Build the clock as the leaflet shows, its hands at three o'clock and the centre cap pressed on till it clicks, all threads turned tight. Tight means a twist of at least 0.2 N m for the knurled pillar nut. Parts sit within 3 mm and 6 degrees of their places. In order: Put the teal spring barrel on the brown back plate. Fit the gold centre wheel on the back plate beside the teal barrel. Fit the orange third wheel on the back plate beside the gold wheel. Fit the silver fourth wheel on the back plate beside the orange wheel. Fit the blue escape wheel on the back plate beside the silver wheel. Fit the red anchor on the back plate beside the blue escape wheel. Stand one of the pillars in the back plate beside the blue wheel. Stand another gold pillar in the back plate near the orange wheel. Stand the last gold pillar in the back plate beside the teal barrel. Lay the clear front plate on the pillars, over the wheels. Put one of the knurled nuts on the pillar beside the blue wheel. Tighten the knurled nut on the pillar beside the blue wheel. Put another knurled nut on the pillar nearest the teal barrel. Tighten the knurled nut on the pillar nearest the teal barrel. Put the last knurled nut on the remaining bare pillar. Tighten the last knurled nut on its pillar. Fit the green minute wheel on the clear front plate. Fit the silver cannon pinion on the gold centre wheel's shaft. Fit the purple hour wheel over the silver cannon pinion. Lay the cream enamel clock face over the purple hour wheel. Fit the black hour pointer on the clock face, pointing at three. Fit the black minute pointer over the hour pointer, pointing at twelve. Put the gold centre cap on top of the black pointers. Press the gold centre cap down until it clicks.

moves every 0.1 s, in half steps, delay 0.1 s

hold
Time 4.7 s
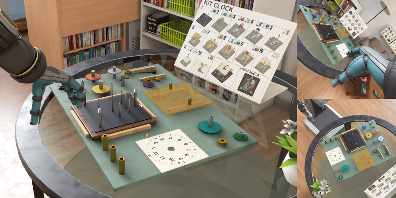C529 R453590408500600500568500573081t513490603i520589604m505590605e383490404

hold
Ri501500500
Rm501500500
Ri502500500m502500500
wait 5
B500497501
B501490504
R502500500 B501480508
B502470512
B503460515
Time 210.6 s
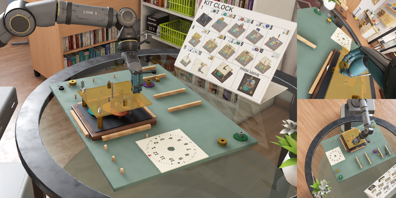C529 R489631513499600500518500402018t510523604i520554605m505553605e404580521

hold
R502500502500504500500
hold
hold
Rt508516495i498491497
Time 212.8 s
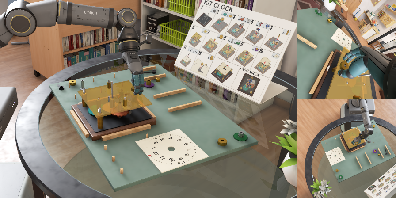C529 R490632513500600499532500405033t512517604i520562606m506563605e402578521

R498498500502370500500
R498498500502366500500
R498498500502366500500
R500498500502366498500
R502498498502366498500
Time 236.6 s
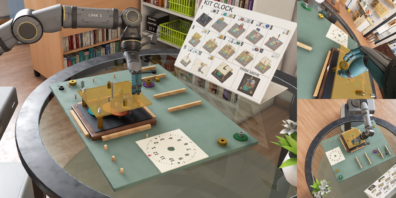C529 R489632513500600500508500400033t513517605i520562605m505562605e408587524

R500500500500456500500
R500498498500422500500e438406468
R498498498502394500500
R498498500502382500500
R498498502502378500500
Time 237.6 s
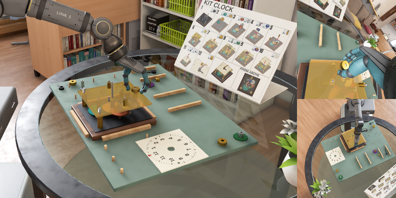C529 R489632513499600499600501494033t513517605i520563606m505562605e388565503

R504496497502376500500
R503494495504376499500
R503492493504376499500
R501496494506382499500
R501500494504416499500
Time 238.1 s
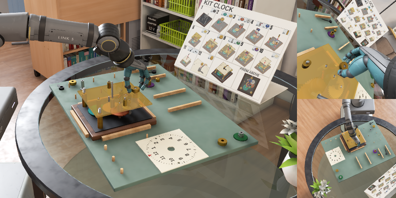C529 R489631513500600498568501573033t513517605i520563606m505562605e396581484

R499502496504454499500
hold
hold
hold
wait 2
R500500500500500502500t500506500i500493500m501496501
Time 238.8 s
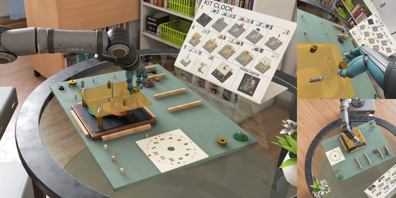C529 R489632513500600500552500586033t513517605i520563606m505562605e400586483

R502500500
Ri500493500m500495500
Rt499500500i500493500m500494500
Ri500493500m500494500
R500498500500506500500i500498500m500494500
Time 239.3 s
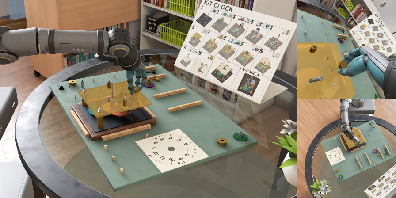C529 R490632513500600500552500586022t513520605i520554606m505555606e401587484

R500498498500540500500i500499499m500494500
R500498498500578500500t500506499i499494499m500498499
R500500498500608500500t501514497i499490497m500495497
R498502498500620500500t503520494i498488496m499492495
R498502498500624500500t504521494m499491496
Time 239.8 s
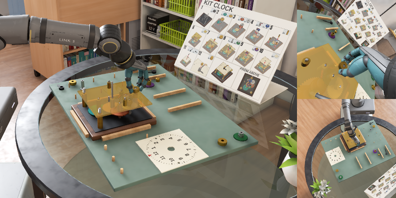C529 R490632513499600500587501549019t511520605i521551606m506553605e392574488

R498500498500624500500
R498498498500624498500t505519495
R500496498500624498500e501482601
R500496498500626498500m500490496
R500498500498626498500
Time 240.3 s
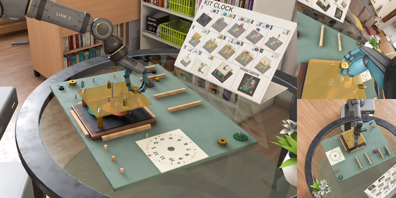C529 R490632513499600502593502462018t511522604i521552606m505554606e389565509

R500498500498626498500
R500498502496624499500
R500498502498622498500
R500498502498616500500
R498498502498586500500
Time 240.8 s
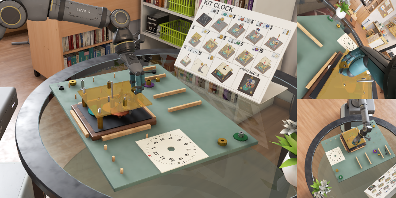C529 R490632512500600501529501404018t511522605i521551606m505553606e402579521

R499498504498548500500
hold
hold
Rt506518494
hold
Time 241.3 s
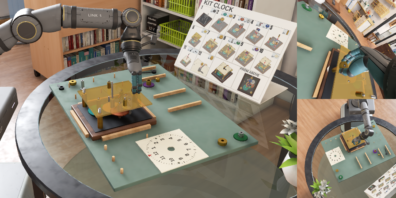C529 R490632513500600500509500400018t511522605i521552606m505554606e407587524

Rt503511497i498493498m500493497
Rt500502500i500499500m500499500
Rt499499500i500501500m500501500
Rt499498500m500501500
Rt500498500i500501499m500501499
Rt500497500i500502499m500501499
Rt500493500i500509499m500506499
